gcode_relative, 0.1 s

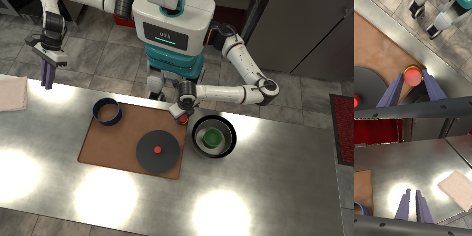R 515 -387 1148, 64 -18 -75, -26 -96 0, 14. L 400 181 1009, -1 0 -100, -84 54 0, 53. Camera 744 246 1883, -36 -10 -93, -34 94 3

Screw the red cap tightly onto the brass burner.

T2 G91 G1 X0.0 Y0.0 Z-1.3 A0.0 B0.0 C0.0 S33.5
